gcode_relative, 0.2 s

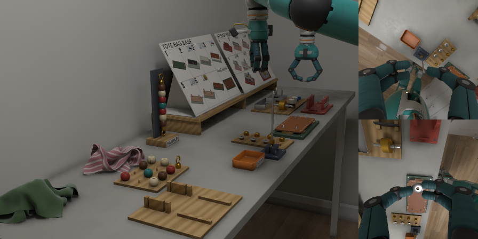R 399 -335 157, 0 1 -100, -100 1 0, 15, tips 0 -18 130, 12 14 130, -12 14 131. L 486 152 273, 0 0 -100, 42 -91 0, 29, tips 0 24 130, 12 -22 130, -12 -22 130. Base. Camera 215 1407 484, 37 -89 -27, -93 -38 -3

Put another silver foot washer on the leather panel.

T1 G91 G1 X0.0 Y0.0 Z0.0 A0.0 B0.0 C0.0 S0.3
T2 G91 G1 X0.0 Y0.0 Z0.0 A0.0 B0.0 C0.0 S29.0
M100 (base) -4.5 -24.8 0.5
